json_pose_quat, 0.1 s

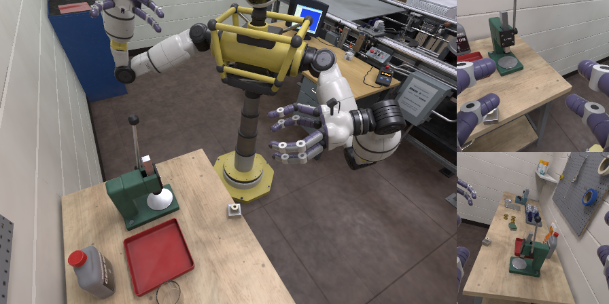R 514 -396 565, 71 70 -7, 68 -66 33, 202, tips 29 -117 235, 29 116 235, -29 116 235, -29 -116 235. L 672 285 325, 30 -89 -34, -94 -33 5, 117, tips 29 77 235, 29 -66 235, -29 -66 235, -29 66 235. Camera 1286 345 882, -63 -24 -74, -39 92 3
{"right": {"position": [0.514, -0.396, 0.565], "rotation": [0.148, -0.621, -0.388, -0.665], "gripper": 0.202, "thumb": [0.029, -0.117, 0.235], "index": [0.029, 0.116, 0.235], "middle": [-0.029, 0.116, 0.235], "ring": [-0.029, -0.116, 0.235]}, "left": {"position": [0.672, 0.285, 0.325], "rotation": [0.349, 0.674, -0.462, 0.459], "gripper": 0.117, "thumb": [0.029, 0.077, 0.235], "index": [0.029, -0.066, 0.235], "middle": [-0.029, -0.066, 0.235], "ring": [-0.029, 0.066, 0.235]}}

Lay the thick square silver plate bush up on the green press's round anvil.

{"right": {"rotation": [0.149, -0.620, -0.388, -0.666]}, "left": {"position": [0.705, 0.279, 0.282], "rotation": [0.319, 0.698, -0.460, 0.446], "gripper": 0.097, "thumb": [0.029, 0.067, 0.235], "index": [0.029, -0.054, 0.235], "middle": [-0.029, -0.054, 0.235], "ring": [-0.029, 0.054, 0.235]}}
